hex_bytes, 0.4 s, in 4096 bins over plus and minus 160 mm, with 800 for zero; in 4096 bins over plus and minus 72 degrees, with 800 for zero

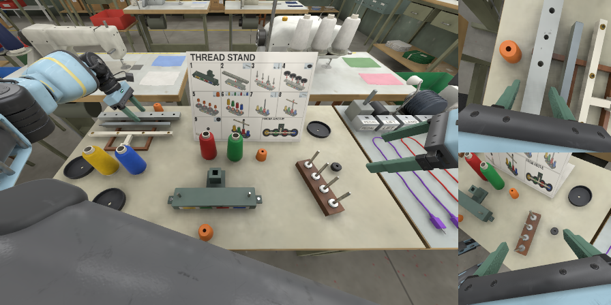R 341 268 206, -36 87 35, 70 1 71, 110. L -391 431 533, 34 94 0, 0 0 -100, 58. Base. Head 17 53. Camera 1221, 0 80 60, 100 0 0

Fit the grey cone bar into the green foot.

8008008008008008000007F77FF80C7FB8007F9790800800800800800
